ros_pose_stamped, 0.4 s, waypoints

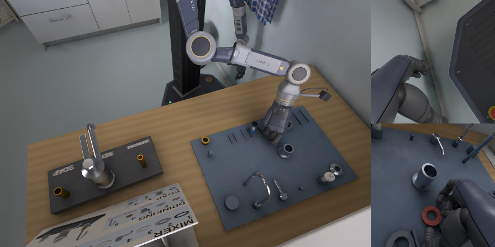R 632 -163 812, 7 7 -99, 46 -89 -3, 29, tips 16 17 107, 16 77 107, 6 44 75, -10 40 66, -21 39 59. L 82 240 435, -49 0 -87, -87 0 49, 96, tips 15 12 123, 21 -106 124, 4 -106 125, -13 -107 122, -28 -104 102. Base. Camera 720 -631 1505, -40 30 -86, 60 80 0
right_pose: {position: {x: 0.6316, y: -0.1626, z: 0.8125}, orientation: {x: -0.970, y: -0.237, z: -0.044, w: 0.026}}
right_gripper: {position: 0.0287}
right_thumb: {thumb_x: 0.0161, thumb_y: 0.0168, thumb_z: 0.1066}
right_index: {index_x: 0.0160, index_y: 0.0773, index_z: 0.1072}
right_middle: {middle_x: 0.0062, middle_y: 0.0437, middle_z: 0.0748}
right_ring: {ring_x: -0.0098, ring_y: 0.0401, ring_z: 0.0665}
right_little: {little_x: -0.0209, little_y: 0.0390, little_z: 0.0594}
left_pose: {position: {x: 0.0822, y: 0.2398, z: 0.4353}, orientation: {x: 0.684, y: -0.685, z: -0.178, w: 0.178}}
left_gripper: {position: 0.0960}
left_thumb: {thumb_x: 0.0150, thumb_y: 0.0120, thumb_z: 0.1231}
left_index: {index_x: 0.0211, index_y: -0.1057, index_z: 0.1242}
left_middle: {middle_x: 0.0040, middle_y: -0.1062, middle_z: 0.1253}
left_ring: {ring_x: -0.0126, ring_y: -0.1069, ring_z: 0.1215}
left_little: {little_x: -0.0282, little_y: -0.1044, little_z: 0.1022}
base: {forward: 0.0000, left: 0.0000, turn_left: 0.000}

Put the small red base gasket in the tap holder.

right_pose: {position: {x: 0.6312, y: -0.1625, z: 0.8098}, orientation: {x: -0.970, y: -0.237, z: -0.044, w: 0.026}}
right_gripper: {position: 0.0230}
right_thumb: {thumb_x: 0.0166, thumb_y: 0.0213, thumb_z: 0.1066}
right_index: {index_x: 0.0160, index_y: 0.0733, index_z: 0.1082}
right_middle: {middle_x: 0.0062, middle_y: 0.0437, middle_z: 0.0749}
right_ring: {ring_x: -0.0098, ring_y: 0.0401, ring_z: 0.0667}
right_little: {little_x: -0.0215, little_y: 0.0389, little_z: 0.0590}
left_pose: {position: {x: 0.0822, y: 0.2399, z: 0.4352}, orientation: {x: 0.684, y: -0.684, z: -0.178, w: 0.178}}
base: {forward: -0.0001, left: 0.0000, turn_left: 0.000}
